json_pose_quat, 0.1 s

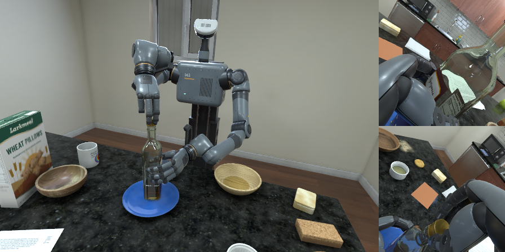R 720 23 1214, 1 1 -100, 85 53 1, 23, tips 17 24 124, 25 63 124, 6 64 124, -14 43 56. L 719 19 1037, 43 -87 -24, -90 -44 0, 55, tips 17 -11 123, 27 -83 125, 6 -84 125, -16 -85 121. Camera 1251 315 1422, -89 -28 -36, -32 95 6
{"right": {"position": [0.720, 0.023, 1.214], "rotation": [0.002, 0.484, 0.875, 0.005], "gripper": 0.023, "thumb": [0.017, 0.024, 0.124], "index": [0.025, 0.063, 0.124], "middle": [0.006, 0.064, 0.124], "ring": [-0.014, 0.043, 0.056]}, "left": {"position": [0.719, 0.019, 1.037], "rotation": [0.326, 0.666, -0.418, 0.524], "gripper": 0.055, "thumb": [0.017, -0.011, 0.123], "index": [0.027, -0.083, 0.125], "middle": [0.006, -0.084, 0.125], "ring": [-0.016, -0.085, 0.121]}}

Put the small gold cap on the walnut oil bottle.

{"right": {"position": [0.721, 0.023, 1.210], "rotation": [0.001, 0.484, 0.875, 0.005], "gripper": 0.008, "thumb": [0.021, 0.058, 0.112], "index": [0.024, 0.046, 0.118], "middle": [0.006, 0.047, 0.116], "ring": [-0.013, 0.043, 0.056]}, "left": {"position": [0.720, 0.019, 1.036], "rotation": [0.326, 0.667, -0.418, 0.523], "gripper": 0.041, "thumb": [0.021, -0.051, 0.113], "index": [0.028, -0.061, 0.122], "middle": [0.005, -0.070, 0.122], "ring": [-0.020, -0.080, 0.121]}}
